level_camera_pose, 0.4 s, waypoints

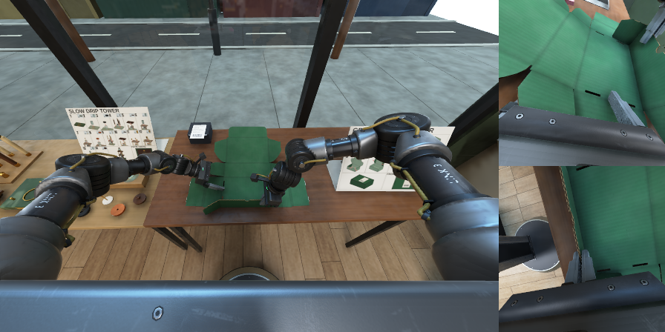R 55 634 309, -31 95 0, -1 -1 100, 3. L -133 674 451, 84 55 2, 6 -5 -100, 105. Base. Head 0 52. Camera 695, 0 79 62, 100 0 0
R514659327469595500499499600003 L467669363584555502506495400105 B500500500 E500500

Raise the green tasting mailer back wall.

R514653329468595499499500600027 L466670361584554501490516402099 B499500500
